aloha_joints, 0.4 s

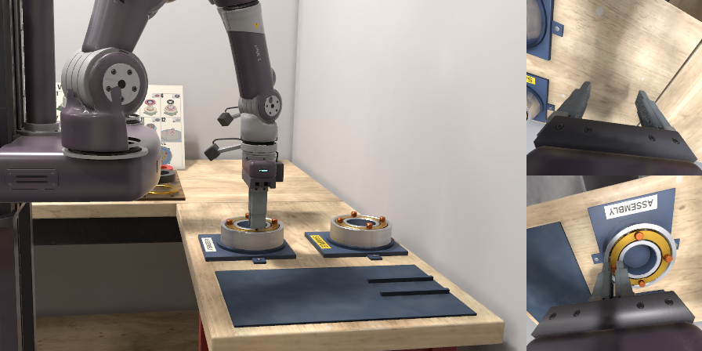R joints -29 17 40 106 0 16 29, 336 -38 70, 1 0 -100, 0 100 0, 11. L joints 10 17 32 107 1 23 1, 386 245 107, 1 0 -100, -19 98 0, 81. Torso joints 713. Base. Camera 108 -1194 390, 20 96 -19, 98 -19 4
[0.173, 0.293, 0.565, 1.876, 0.011, 0.399, 0.011, 0.86, -0.500, 0.303, 0.699, 1.849, -0.003, 0.279, 0.506, 0.12, 0.713, 0.000, 0.000, 0.000]

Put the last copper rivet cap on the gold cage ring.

[0.173, 0.293, 0.565, 1.876, 0.011, 0.399, 0.011, 0.86, -0.501, 0.312, 0.704, 1.845, -0.002, 0.270, 0.506, 0.00, 0.712, 0.000, 0.000, 0.000]
